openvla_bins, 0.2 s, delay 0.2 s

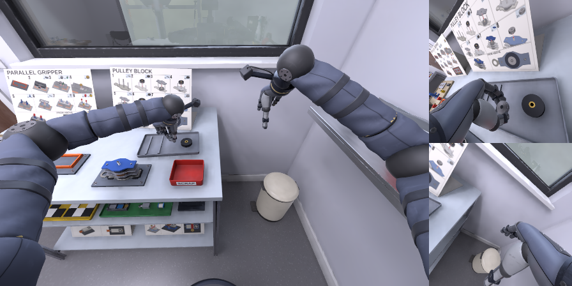R 172 -97 542, 0 75 66, 11 -66 74, 96, tips 15 -12 123, 21 106 124, 4 106 125, -13 107 122, -28 104 102. L -187 -25 668, 0 75 66, 66 50 -57, 22, tips 15 -28 124, 24 -65 126, 6 -65 125, -10 -43 56, -22 -42 51. Base. Camera 489, 0 -75 -66

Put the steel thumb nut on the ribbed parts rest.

128 128 128 128 128 128 255 128 128 128 128 128 128 128 128 128 128 128 128 128 128 128 128 134 133 128 128 128 21 128 128 128 128 128 128 128 128 128 128 128 128 128 128 128 128 128 128
